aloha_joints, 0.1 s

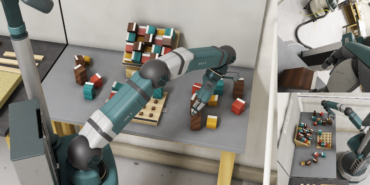R joints -23 53 57 112 146, 527 204 118, -29 25 -92, -65 -76 0, 35, tips 15 13 124, 16 81 125, 6 44 74. Torso joints 590. Base. Camera 52 -913 1270, 16 73 -66, 97 -25 -4
[-0.399, 0.933, 0.998, 1.952, 2.543, 0.36, 0.015, 0.013, 0.124, 0.016, 0.081, 0.125, 0.006, 0.044, 0.074, 0.590, 0.000, 0.000, 0.000]

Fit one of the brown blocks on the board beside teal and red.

[-0.401, 0.938, 0.997, 1.947, 2.541, 0.37, 0.015, 0.013, 0.124, 0.016, 0.081, 0.125, 0.006, 0.044, 0.074, 0.590, 0.000, 0.000, 0.000]
